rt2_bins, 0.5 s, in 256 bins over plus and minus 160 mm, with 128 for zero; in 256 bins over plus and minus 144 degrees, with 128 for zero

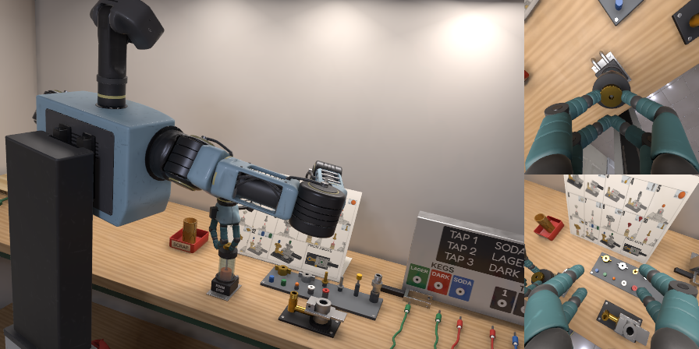R 522 -274 1135, 48 42 -77, 65 -76 0, 72, tips 19 -44 131, 19 44 131, -19 44 131, -19 -44 131. L 393 -85 1014, 0 1 -100, -42 -91 -1, 22, tips 19 19 129, 19 -19 130, -19 -5 125, -19 4 125. Base. Camera -719 -968 1730, 78 54 -33, 60 -79 11

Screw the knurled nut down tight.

0 128 128 128 128 128 128 91 128 128 128 128 128 128 128 128 128 128 128 128 130 132 128 128 128 113 239 128 132 132 128 123 135 128 123 134 128 133 134 128 128 128
